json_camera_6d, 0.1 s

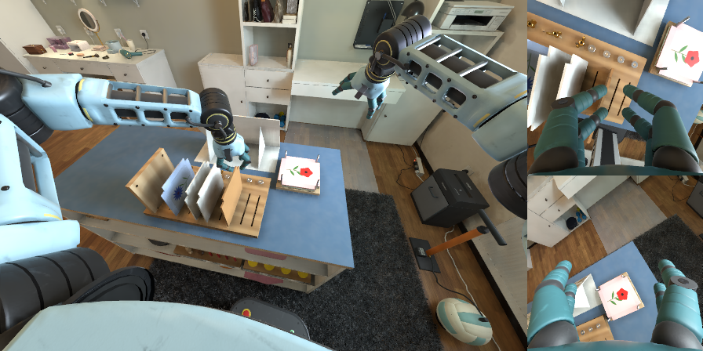R 292 -242 554, 14 5 99, 76 64 -14, 112, tips 19 -66 131, 19 66 131, -19 66 131, -19 -66 131. L -90 -41 569, 5 44 90, 99 -14 1, 20, tips 19 18 131, 19 -18 131, -19 -18 131, -19 18 131. Base. Head 17 50. Camera 1424, 0 -64 -76
{"right": {"position": [0.292, -0.242, 0.554], "rotation": [0.634, -0.771, -0.056, 0.760, 0.635, -0.140], "gripper": 0.112, "thumb": [0.019, -0.066, 0.131], "index": [0.019, 0.066, 0.131], "middle": [-0.019, 0.066, 0.131], "ring": [-0.019, -0.066, 0.131]}, "left": {"position": [-0.090, -0.041, 0.569], "rotation": [-0.135, -0.888, 0.439, 0.989, -0.145, 0.011], "gripper": 0.020, "thumb": [0.019, 0.018, 0.131], "index": [0.019, -0.018, 0.131], "middle": [-0.019, -0.018, 0.131], "ring": [-0.019, 0.018, 0.131]}, "base": [0.000, 0.000, 0.000], "head": [0.295, 0.866]}

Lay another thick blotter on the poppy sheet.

{"right": {"position": [0.293, -0.241, 0.554], "rotation": [0.634, -0.771, -0.055, 0.760, 0.635, -0.140], "gripper": 0.112, "thumb": [0.019, -0.066, 0.131], "index": [0.019, 0.066, 0.131], "middle": [-0.019, 0.066, 0.131], "ring": [-0.019, -0.066, 0.131]}, "left": {"position": [-0.165, -0.039, 0.577], "rotation": [0.131, -0.795, 0.592, 0.991, 0.097, -0.089], "gripper": 0.020, "thumb": [0.019, 0.018, 0.131], "index": [0.019, -0.017, 0.131], "middle": [-0.019, -0.018, 0.131], "ring": [-0.019, 0.018, 0.131]}, "base": [0.000, 0.000, 0.000], "head": [0.295, 0.866]}
